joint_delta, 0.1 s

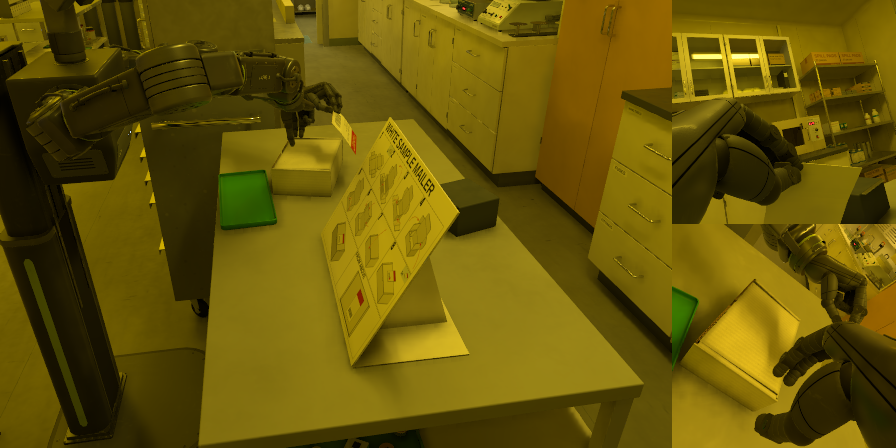R joints 120 38 -117 105 118 -37 -14, 507 -46 185, 5 4 -100, 37 93 5, 34, tips 13 16 105, 19 63 105, 6 63 105, -8 34 55, -18 33 50. L joints 84 52 -97 103 122 18 -10, 619 82 200, 44 -75 -49, -67 9 -74, 0, tips 13 -36 103, 19 -42 105, 5 -42 105, -8 -36 47, -19 -35 43. Torso joints 696. Base. Camera 414 -1241 621, 13 86 -49, 99 -16 -2

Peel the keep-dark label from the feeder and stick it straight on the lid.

R427416531375539475471500t500500500m500500499r500499500l500500500 L363587619563281507746500t506466477i495520488m499517489r500500500l500500500 B500500500
